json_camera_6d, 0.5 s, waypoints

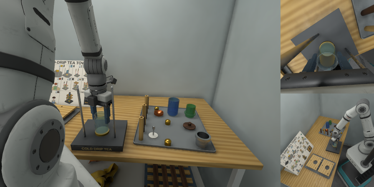R -165 104 596, -2 93 36, 90 18 -41, 57. Base. Camera 414, 2 -93 -37
{"arm": {"position": [-0.165, 0.104, 0.596], "rotation": [0.444, -0.320, 0.837, 0.896, 0.175, -0.408], "gripper": 0.057}, "base": [0.000, 0.000, 0.000]}

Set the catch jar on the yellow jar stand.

{"arm": {"position": [-0.165, 0.106, 0.596], "rotation": [0.444, -0.321, 0.837, 0.896, 0.176, -0.408], "gripper": 0.070}, "base": [0.000, 0.000, 0.000]}
